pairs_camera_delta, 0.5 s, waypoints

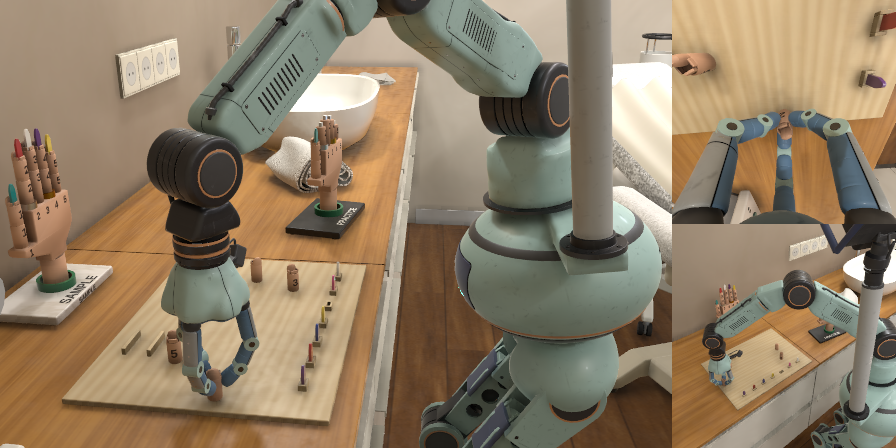R -142 176 773, 1 93 36, 72 24 -65, 12, tips 0 -13 146, 13 7 146, -12 7 146. Base. Camera 482, -1 -93 -36

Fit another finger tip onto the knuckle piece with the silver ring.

position x=+11 y=-55 z=+39 rotation rx=-0.2 ry=+7.1 rz=+2.4 grip=-12 thumb thumb_x=+0 thumb_y=+17 thumb_z=-9 index index_x=-22 index_y=-12 index_z=-14 middle middle_x=+22 middle_y=-13 middle_z=-15 | base forward=+0 left=+0 turn_left=+0.0
